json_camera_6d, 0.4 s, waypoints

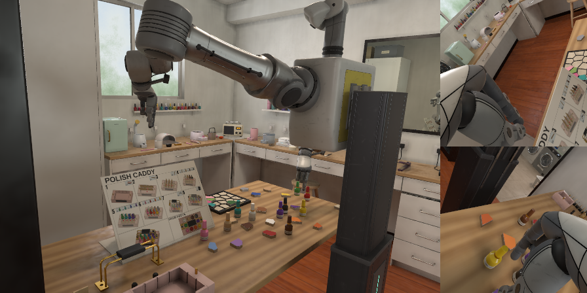R 415 195 1443, -6 99 16, -34 13 -93, 25, tips 14 22 134, 17 80 136, 7 47 81, -11 44 72. L -252 -83 1064, -4 98 22, 6 22 -97, 0, tips 17 -41 133, 20 -54 135, 7 -47 74, -11 -44 65. Base. Camera 579, 3 -98 -19
{"right": {"position": [0.415, 0.195, 1.443], "rotation": [0.937, 0.107, -0.332, -0.344, 0.133, -0.929], "gripper": 0.025, "thumb": [0.014, 0.022, 0.134], "index": [0.017, 0.080, 0.136], "middle": [0.007, 0.047, 0.081], "ring": [-0.011, 0.044, 0.072]}, "left": {"position": [-0.252, -0.083, 1.064], "rotation": [0.997, 0.023, 0.070, 0.063, 0.220, -0.974], "gripper": 0.000, "thumb": [0.017, -0.041, 0.133], "index": [0.020, -0.054, 0.135], "middle": [0.007, -0.047, 0.074], "ring": [-0.011, -0.044, 0.065]}, "base": [0.000, 0.000, 0.000]}

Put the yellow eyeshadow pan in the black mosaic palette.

{"right": {"position": [0.383, 0.177, 1.589], "rotation": [0.975, 0.075, -0.210, -0.220, 0.156, -0.963], "gripper": 0.026, "thumb": [0.014, 0.021, 0.134], "index": [0.016, 0.080, 0.136], "middle": [0.007, 0.046, 0.080], "ring": [-0.011, 0.044, 0.072]}, "left": {"position": [-0.251, -0.084, 1.063], "rotation": [0.997, 0.023, 0.070, 0.063, 0.220, -0.973], "gripper": 0.000, "thumb": [0.018, -0.045, 0.133], "index": [0.019, -0.056, 0.135], "middle": [0.007, -0.047, 0.074], "ring": [-0.011, -0.044, 0.065]}, "base": [0.000, 0.000, 0.000]}
